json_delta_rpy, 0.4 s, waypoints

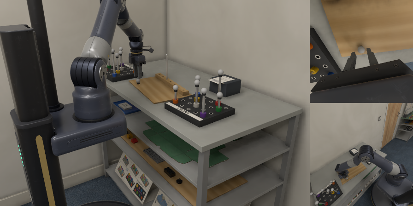R 470 370 60, 0 0 -100, 0 -100 0, 35. Base. Camera -286 -1011 556, 49 78 -39, 84 -54 -2

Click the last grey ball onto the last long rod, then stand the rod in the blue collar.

{"arm": {"position": {"x": -0.8, "y": 0.1, "z": -28.1}}, "base": {"forward": 0.1, "left": 0.1, "turn_left": 0.0}}
